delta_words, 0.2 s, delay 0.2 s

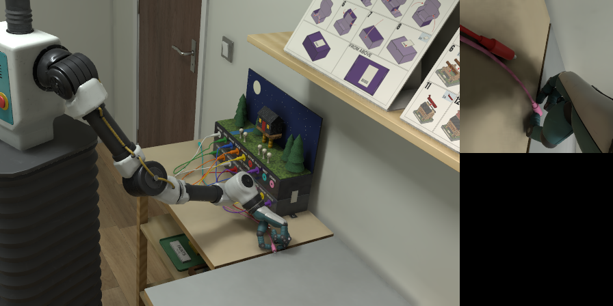R 220 1068 1387, 7 80 -59, 99 0 12, 8, tips 16 31 106, 18 63 108, 6 44 74, -10 40 66, -21 39 59. Base. Camera 1067, 4 47 88, 100 -8 0

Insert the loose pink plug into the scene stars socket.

R down 1 close 6t501502500i501492499m500500500r500500500l500500500 B500500500
